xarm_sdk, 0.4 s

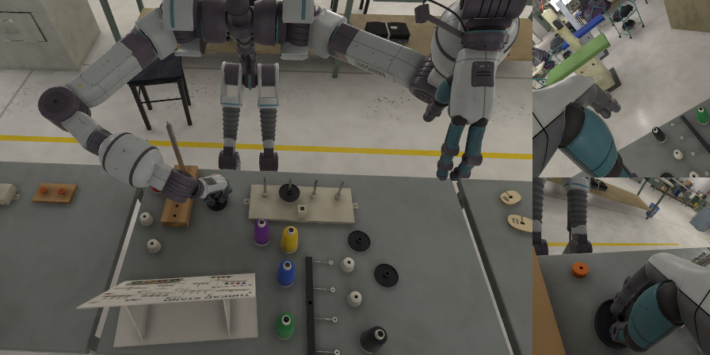R 529 -77 784, -1 0 -100, -64 77 1, 11, tips 22 41 153, 34 72 155, 9 73 155. L 740 443 1369, 0 0 -100, -100 0 0, 119, tips 21 14 152, 30 -130 154, 6 -130 154. Base. Camera 1183 134 1850, -58 -2 -81, -5 100 0
right.set_servo_cartesian([529.2, -77.0, 784.1, 179.7, -0.7, -140.2])
right.set_gripper_position(78)
right.move_thumb(21.7, 41.4, 153.0)
right.move_index(33.9, 72.5, 154.7)
right.move_middle(8.7, 73.1, 154.6)
left.set_servo_cartesian([740.0, 442.9, 1368.9, 179.8, -0.2, -90.0])
left.set_gripper_position(850)
left.move_thumb(21.5, 13.7, 151.9)
left.move_index(29.9, -129.7, 153.6)
left.move_middle(5.8, -130.2, 154.5)
base.move(0.0, 0.0, 0.0)

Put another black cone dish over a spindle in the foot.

right.set_servo_cartesian([524.7, -46.2, 843.0, 179.7, -0.7, -140.2])
right.set_gripper_position(0)
right.move_thumb(21.6, 49.9, 151.2)
right.move_index(33.0, 68.1, 153.4)
right.move_middle(9.1, 68.9, 153.2)
left.set_servo_cartesian([739.9, 442.9, 1369.0, 179.8, -0.2, -90.0])
base.move(0.1, 0.0, 0.0)
